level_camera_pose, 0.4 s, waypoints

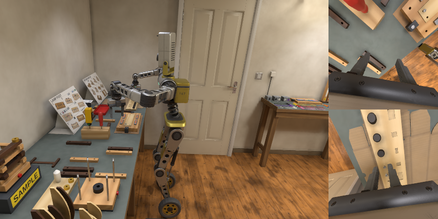R -278 641 2076, 0 100 -1, -100 0 -2, 24. L -296 540 1274, 0 100 0, 86 0 51, 66. Base. Camera 742, 2 35 94, 100 -5 0
R431660769500600499400500498024 L426635569500600500586500551066 B500500500

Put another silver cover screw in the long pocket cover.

R430667785500600500400500498024
